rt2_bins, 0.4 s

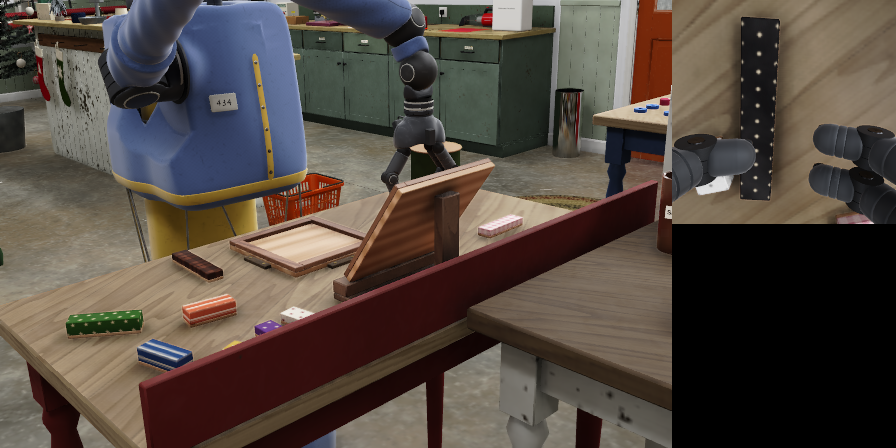R 648 136 63, 0 0 -100, 15 99 0, 37, tips 0 -31 159, 15 29 160, -15 29 160. Base. Camera 1803 -878 524, -78 54 -32, 58 81 -4

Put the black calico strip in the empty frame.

0 97 118 106 128 128 128 193 128 128 128 128 128 128 128 128 128 128 128 128
